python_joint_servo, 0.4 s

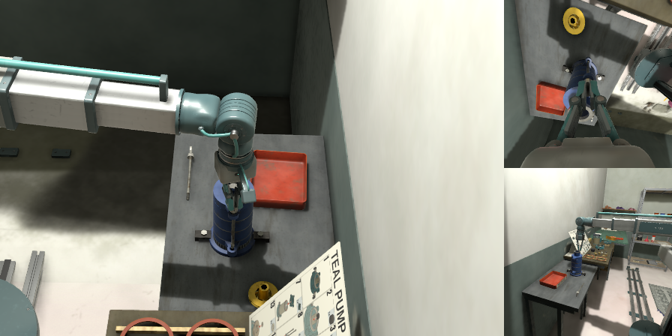R joints 5 88 125 125 0 -88 -113, 757 -65 165, 0 0 -100, -95 -30 0, 5. Torso joints 706. Base. Camera 745 -977 1252, 3 68 -73, 100 0 4
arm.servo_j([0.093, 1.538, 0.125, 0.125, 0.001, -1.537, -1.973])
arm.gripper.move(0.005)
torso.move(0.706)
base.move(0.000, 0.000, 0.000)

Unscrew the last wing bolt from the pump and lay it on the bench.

arm.servo_j([0.093, 1.572, 0.125, 0.125, 0.001, -1.571, -1.971])
arm.gripper.move(0.000)
